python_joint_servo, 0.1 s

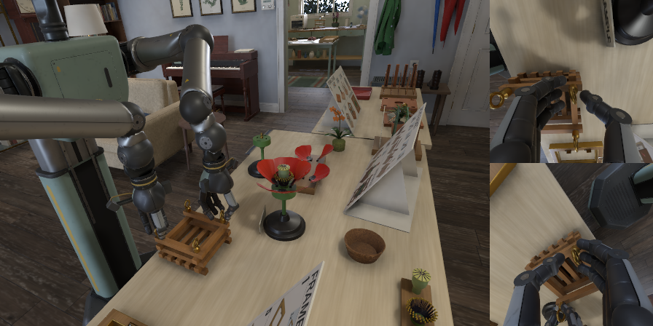R joints 99 38 -113 119 -71 -3 23, 438 -169 108, 0 1 -100, -83 55 0, 22, tips 0 -19 145, 23 17 146, 0 21 147, -23 17 146. L joints 102 -6 -123 72 -61 22 -22, 560 -49 107, -1 0 -100, 98 -20 -1, 27, tips 0 23 145, 23 -16 146, 0 -22 147, -23 -17 147. Torso joints 743. Base. Camera 919 -588 607, -39 79 -48, 91 41 -7
right.servo_j([1.727, 0.668, -1.970, 2.086, -1.236, -0.045, 0.399])
right.gripper.move(0.022)
right.move_thumb(0.000, -0.019, 0.145)
right.move_index(0.023, 0.017, 0.146)
right.move_middle(0.000, 0.021, 0.147)
right.move_ring(-0.023, 0.017, 0.146)
left.servo_j([1.776, -0.104, -2.145, 1.252, -1.059, 0.379, -0.377])
left.gripper.move(0.027)
left.move_thumb(0.000, 0.023, 0.145)
left.move_index(0.023, -0.016, 0.146)
left.move_middle(0.000, -0.022, 0.147)
left.move_ring(-0.023, -0.017, 0.147)
torso.move(0.743)
base.move(0.000, 0.000, 0.000)

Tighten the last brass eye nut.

right.gripper.move(0.020)
right.move_thumb(0.000, -0.020, 0.145)
right.move_middle(0.000, 0.019, 0.147)
left.servo_j([1.797, -0.096, -2.130, 1.266, -1.076, 0.389, -0.367])
left.gripper.move(0.022)
left.move_thumb(0.000, 0.020, 0.145)
left.move_index(0.023, -0.017, 0.147)
left.move_middle(0.000, -0.020, 0.146)
left.move_ring(-0.023, -0.018, 0.147)
